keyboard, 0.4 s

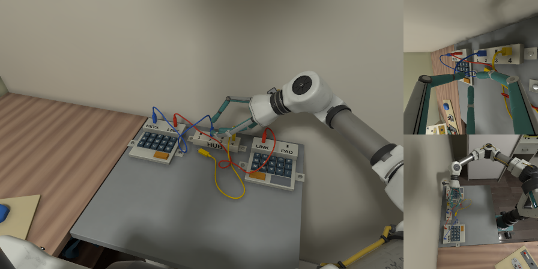R 35 553 652, -71 63 32, 30 68 -67, 30, tips 0 -21 200, 19 10 200, -19 11 199. Base. Camera 673, -1 67 75, 100 2 0

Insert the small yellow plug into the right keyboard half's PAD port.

> a20 f57 s1 i14 q12 l6
